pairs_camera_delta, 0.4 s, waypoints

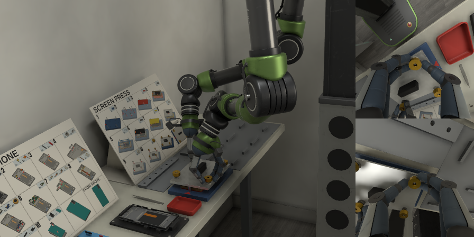R 53 128 1704, 9 93 37, 12 -38 92, 20, tips 0 -21 145, 12 15 147, -12 16 147. L 96 184 1550, 8 93 35, -92 21 -32, 21, tips 0 21 146, 12 -17 146, -12 -16 146. Base. Camera 1599, -8 -93 -36

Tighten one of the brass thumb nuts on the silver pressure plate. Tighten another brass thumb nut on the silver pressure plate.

R: position x=+0 y=+0 z=-1 rotation rx=+4.1 ry=+48.4 rz=+19.1 grip=-20 thumb thumb_x=+0 thumb_y=+24 thumb_z=-10 index index_x=+0 index_y=-18 index_z=-8 middle middle_x=+0 middle_y=-17 middle_z=-7 | L: position x=+0 y=+0 z=+0 rotation rx=+4.2 ry=+48.7 rz=+18.7 grip=-20 thumb thumb_x=+0 thumb_y=-24 thumb_z=-10 index index_x=+0 index_y=+18 index_z=-6 middle middle_x=+0 middle_y=+16 middle_z=-6 | base forward=+1 left=+0 turn_left=+0.0
